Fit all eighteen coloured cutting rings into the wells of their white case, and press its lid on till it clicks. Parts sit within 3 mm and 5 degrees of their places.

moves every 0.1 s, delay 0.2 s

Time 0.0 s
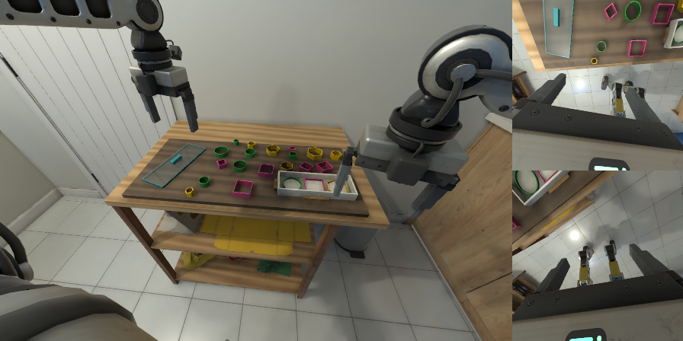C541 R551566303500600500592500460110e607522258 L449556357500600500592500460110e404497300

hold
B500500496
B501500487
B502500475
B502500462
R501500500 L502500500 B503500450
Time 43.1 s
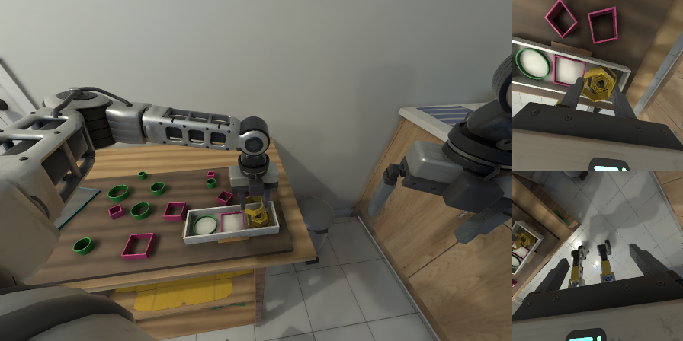C541 R563566293500600500592500460110e616524245 L500603331500600500599500515050e428536324

L500506500
L499504500
L500502500
hold
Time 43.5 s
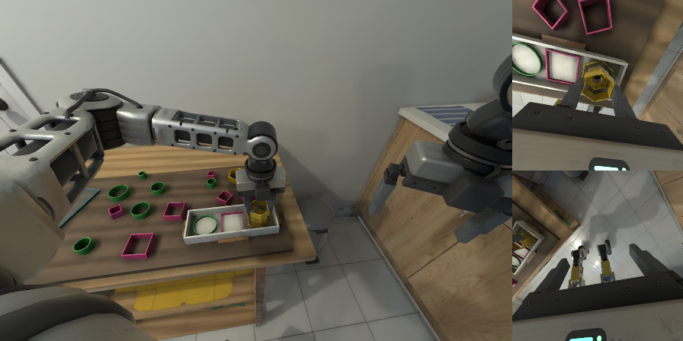C541 R563566293500600500592500460110e616524245 L502605329499600500599500513050e432537325

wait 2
L499504500
L499509499
L499511499
L500510500500500499500
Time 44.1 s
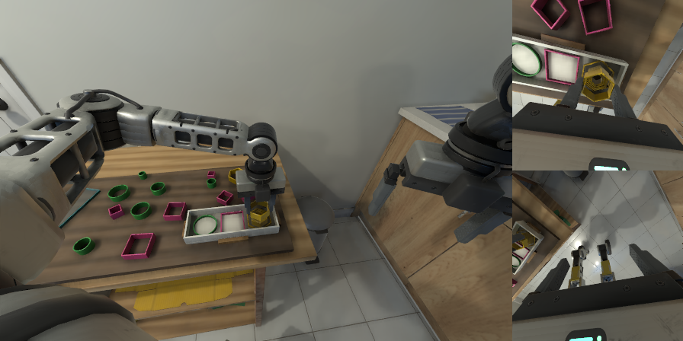C541 R563566293500600500592500460110e616524245 L502606329500600500599500513050e432538325

L500510500
L500511500
L500511500
L500509500
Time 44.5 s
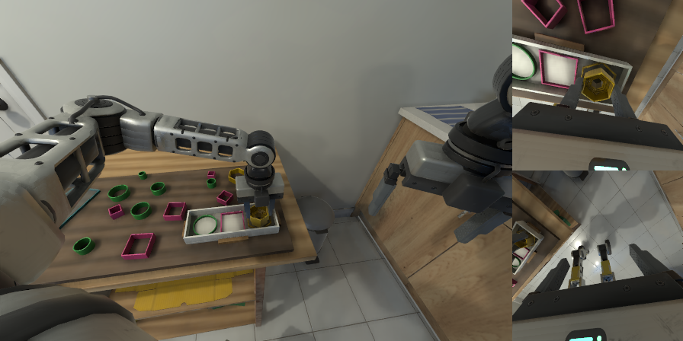C541 R563566293500600500592500460110e616524245 L502610329500600500599500513050e431540325

L500507500
L500504500500500500510
L500502500500500500508
hold
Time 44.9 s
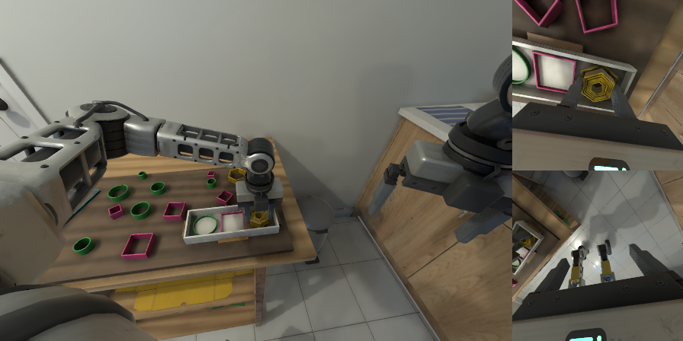C541 R563566293500600500592500460110e616524245 L502614329500600500599500513050e432542324

hold
hold
hold
L500488500
L499477503
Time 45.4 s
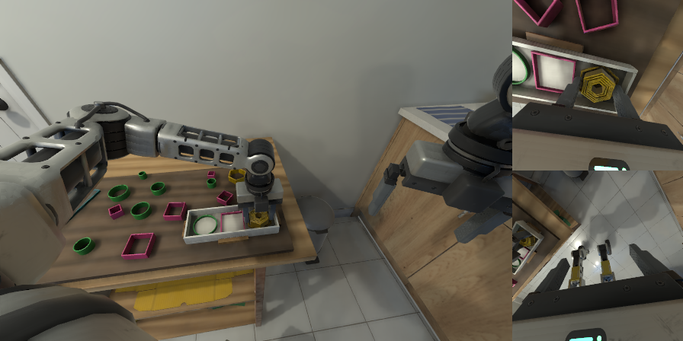C541 R563566293500600500592500460110e616524245 L502615329500600500599500513059e432542324

L493479519500502500500
L485489536500505500514e492489499
L481496547500506500500
L480498550500507500500
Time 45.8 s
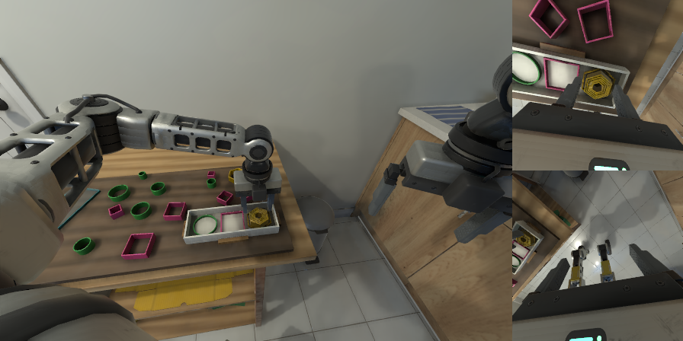C541 R563566293500600500592500460110e616524245 L500608334500600500599500511063e430539324

L479499551500507500500
L479501551500507500500
L480501549500507500500
L481502546501507500500
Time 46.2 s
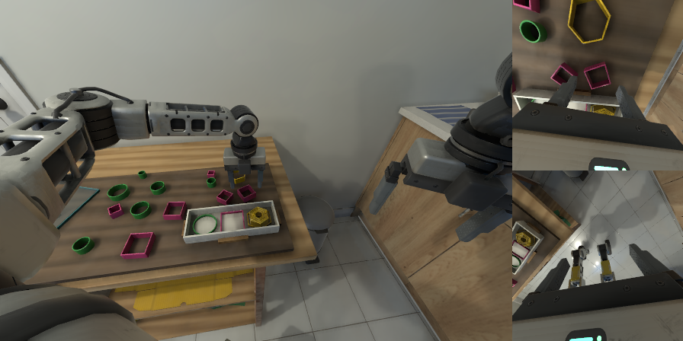C541 R563565293500600500592500460110e616523245 L491606355500600500600500501072e428537324

L485503537501505500500
L489504527501503500500
L495505515
L498507505
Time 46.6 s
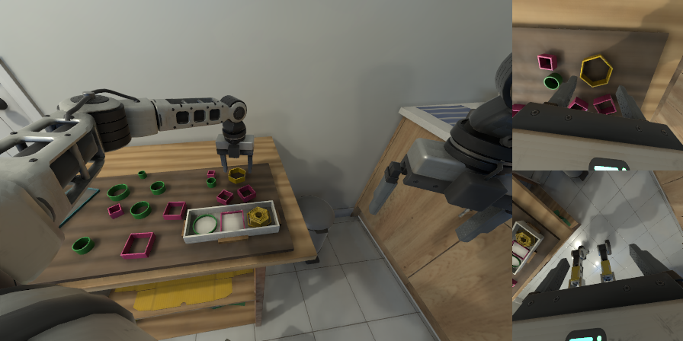C541 R563565293500600500592500460110e616523245 L484607373500600499600499493072e431538325

L500505500500501501500
hold
L500500500500500500500
L500500500
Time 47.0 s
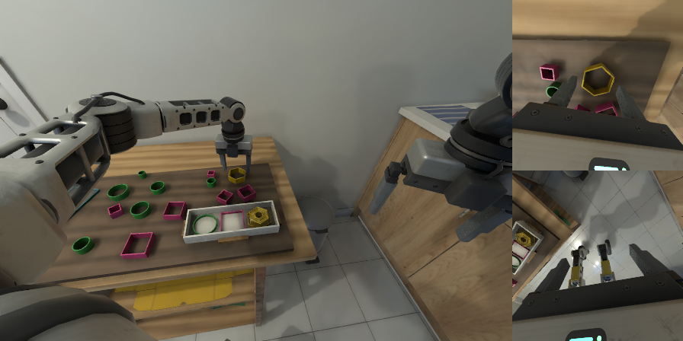C541 R563565293500600500592500460110e616523245 L483609375500600500600500492072e434540325

L500501500
L500506499500501500500
L500511499
L500514500e502503499
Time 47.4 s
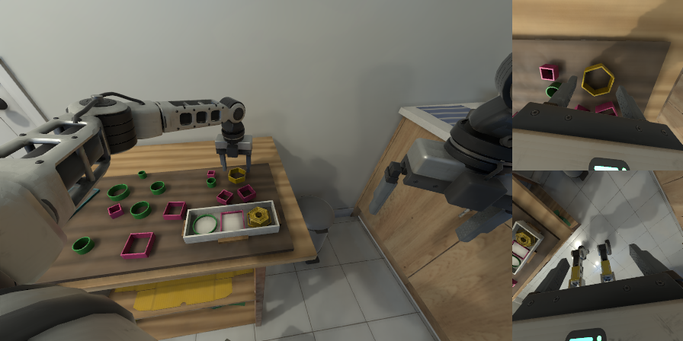C541 R563565293500600500592500460110e616523245 L483609375500600500600500492072e434540325

L500514500e505503501
L500510500
hold
hold
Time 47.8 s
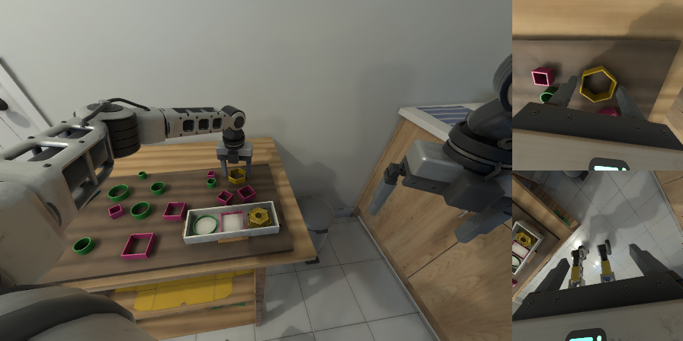C541 R563566293500600500592500460110e616524245 L483616375500600499600500491072e435542325

L500499500500500500481
hold
hold
hold
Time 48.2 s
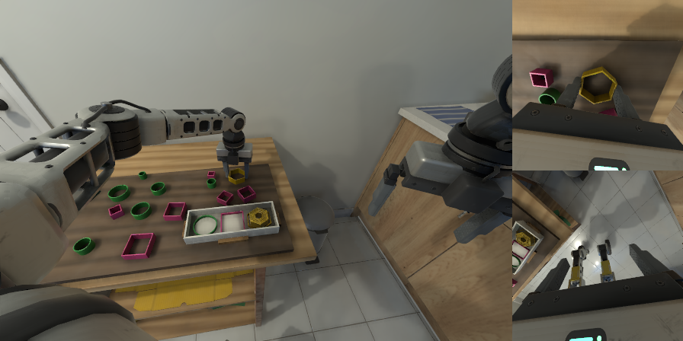C541 R563566293500600500592500460110e616524245 L483616375500600500600500491057e435543325

L500498500501500500495
L500486500
L501474497500500500500
L507469485499498500500
L513473469499495500500
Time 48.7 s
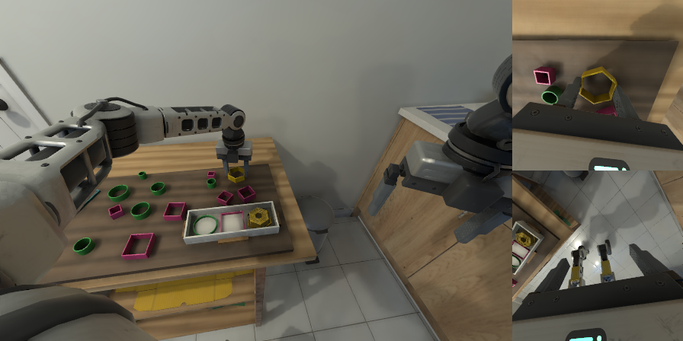C541 R563566293500600500592500460110e616524245 L483612375500600501600500491057e434542325

L518484457500494500500
L520494451500493500500e491495498
L522500448499493500500e496497499
L522500448499493500500e500499500
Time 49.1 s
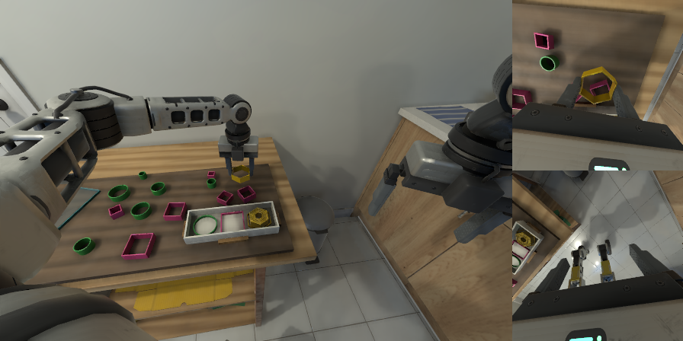C541 R563566293500600500592500460110e616524245 L489603361500600501600500498057e429537324

L521501449499493500500e503500501
L520501451499493500500e506501502
L517500461500494500500e510500503
L512500472500496500500
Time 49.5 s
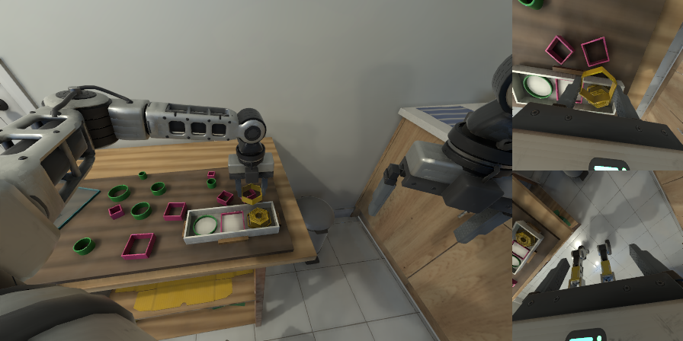C541 R563566293500600500592500460110e616524245 L498603339500600500600500508057e428536324

L507502485
L502504495
L500505499
L500505500
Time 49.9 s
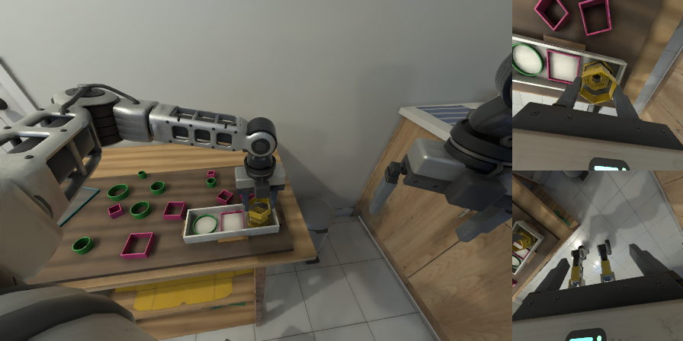C541 R563565293500600500592500460110e616523245 L502603329500600500599500513057e431535325

hold
hold
hold
L499504500
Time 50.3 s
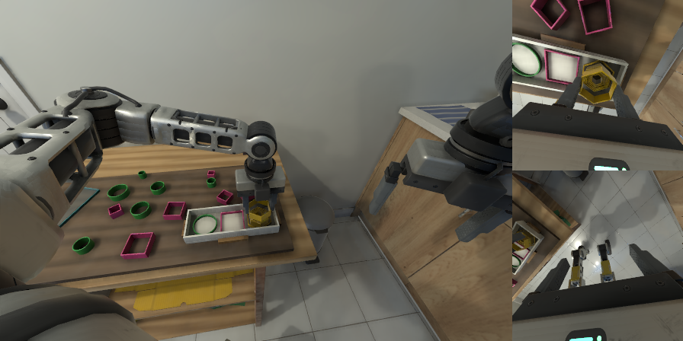C541 R563565293500600500592500460110e616523245 L502605329500600500599500513057e431536325

L499508500
L499510500
L500510500
L501511500
L500511500
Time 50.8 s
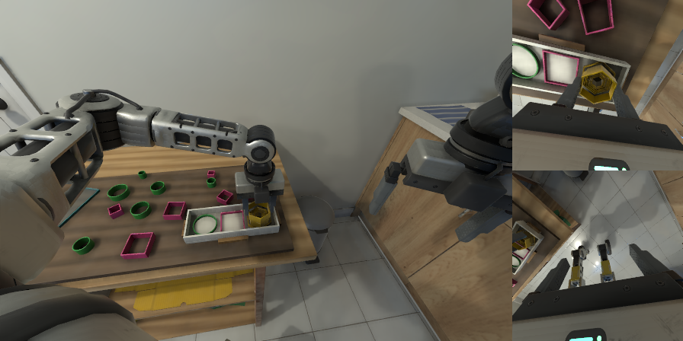C541 R563565293500600500592500460110e616523245 L502607329500600500599500513057e431538325

L500510500
L500510499
L500507500
L500504500500500500510
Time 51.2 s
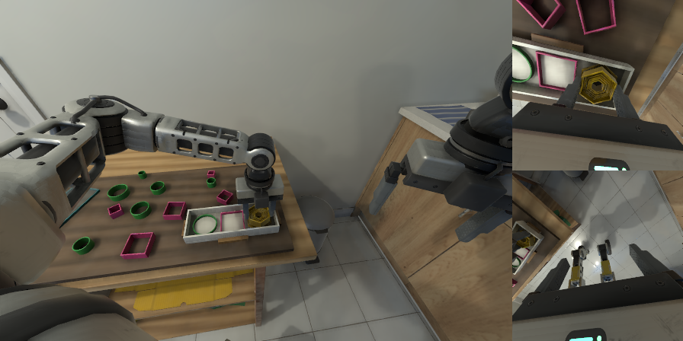C541 R563565293500600500592500460110e616523245 L502612329500600500599500513057e432540325

L500502500500500500505
hold
hold
hold
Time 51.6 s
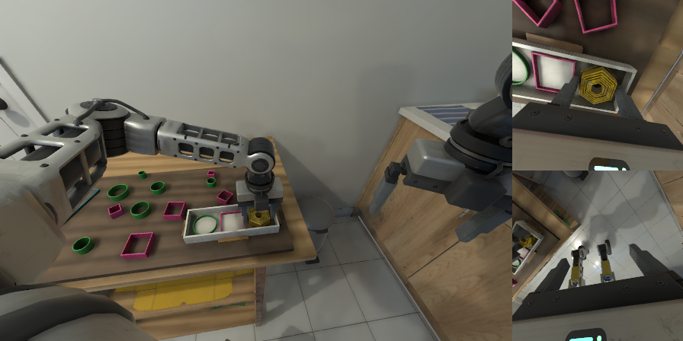C541 R563565293500600500592500460110e616523245 L502614329500600500599500513066e432541325

hold
L500487500
L498476503
L486479516500501500500
L473490529500503500476e478490494
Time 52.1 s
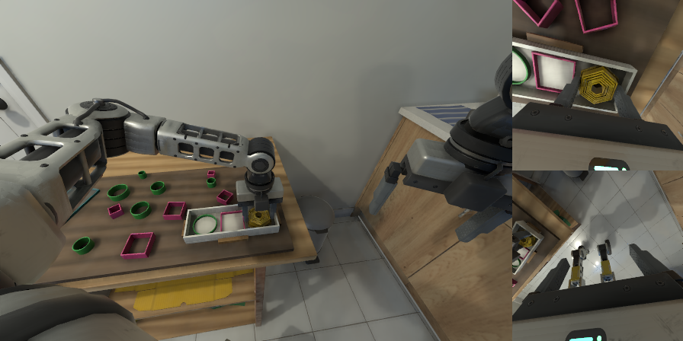C541 R563565293500600500592500460110e616523245 L502612329500600500599500513062e432540325

L465496539500503500500
L463499541500503500500
L463500542500503500500
L463500541500504500500
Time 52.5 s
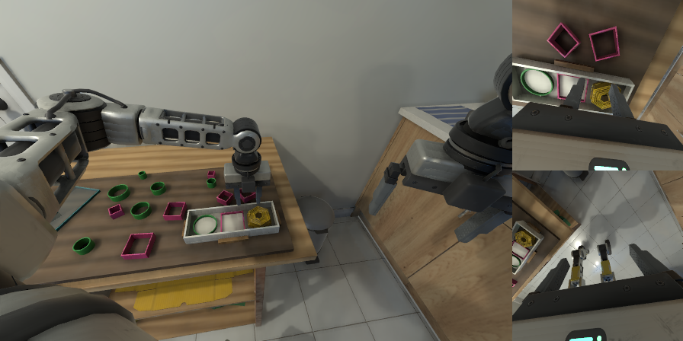C541 R563566293500600500592500460110e616524245 L493607340500600500600500510038e424537322

L462500541500504500500
L462501541500504500500
L463501541500503501500e498498499
L466502539501503501500e502498501
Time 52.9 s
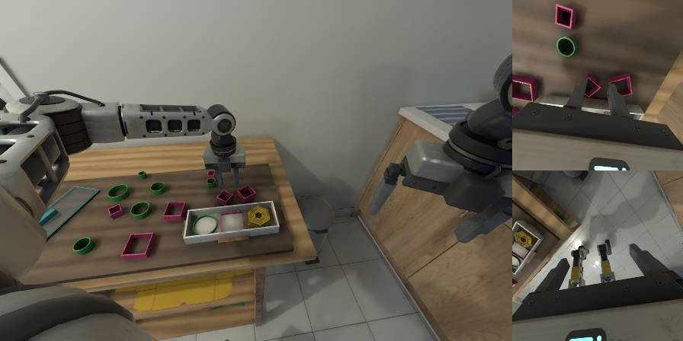C541 R563566293500600500592500460110e616524245 L477607357501600500600499505038e417537319

L473502531501503500500
L480504522
L490506512
L497507504
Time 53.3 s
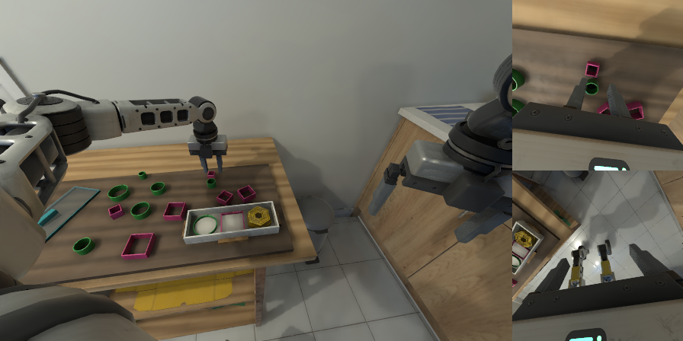C541 R563566293500600500592500460110e616524245 L462608373500600500600500500038e417537319

hold
L500502500
hold
L500500500
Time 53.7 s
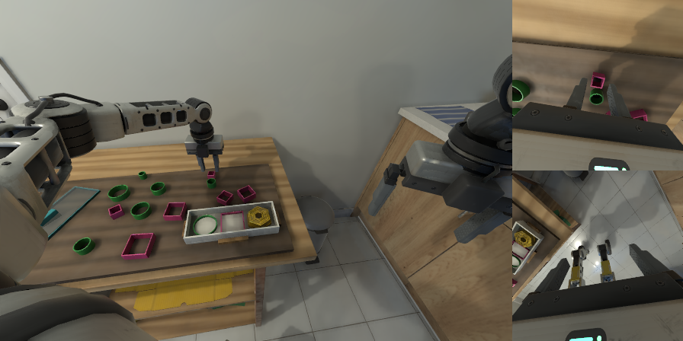C541 R563566293500600500592500460110e616524245 L460610376500600500600500500038e418538320

L500500500
L500505500
L500511500
L501515500500499500500
L501514500
L500509499
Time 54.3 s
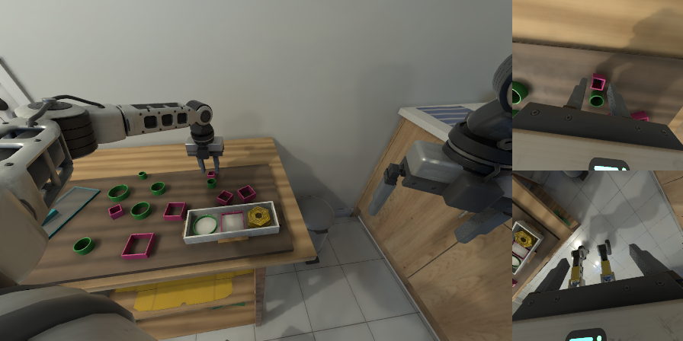C541 R563566293500600500592500460110e616524245 L460612376500600500600500500038e418539320

hold
hold
L500500500500500500481
hold
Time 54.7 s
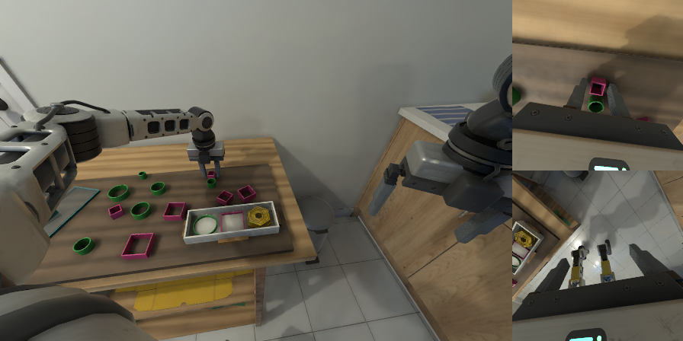C541 R563566293500600500592500460110e616524245 L460616376500600500600500501038e419541320

hold
hold
L500498500
L500487500500500500495
L501474498
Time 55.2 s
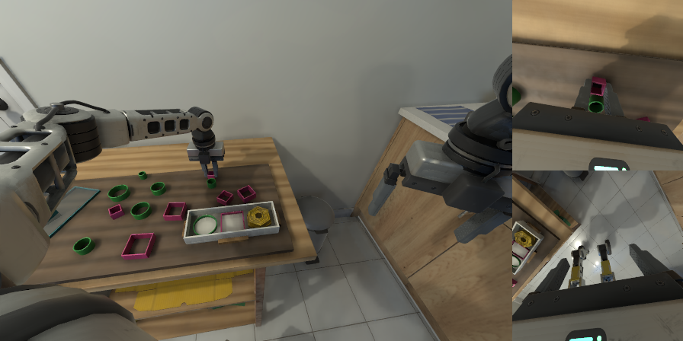C541 R563566293500600500592500460110e616524245 L460616376500600500600500501023e419541320

L506469487500499500500
L513473474500498500500e487485495
L517484464500497500500
L520494457499497500500
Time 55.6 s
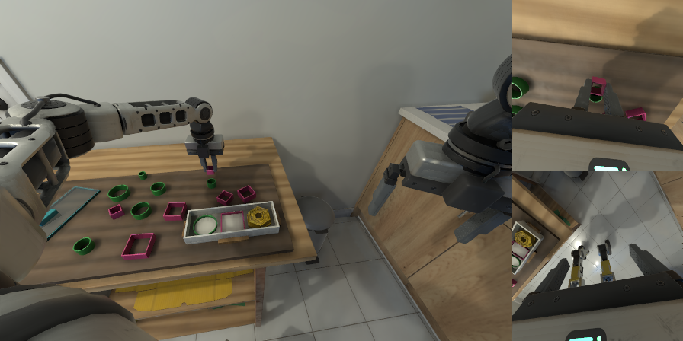C541 R563566293500600500592500460110e616524245 L461607374500600500600500501023e416538319

L521500454499497500500
L522500454499497500500
L522500454499496500500
L522500454499496500500
